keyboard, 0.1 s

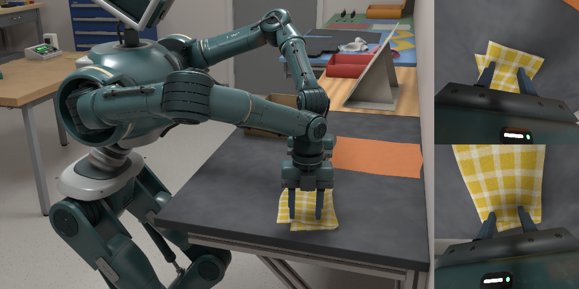R 180 561 963, -1 100 0, 100 1 -10, 47. L 216 560 1132, -1 100 0, 97 1 -22, 47. Base. Camera 1358, -1 37 93, 100 4 0

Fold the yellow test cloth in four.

R> r3 q1 L> d1 r4 w1
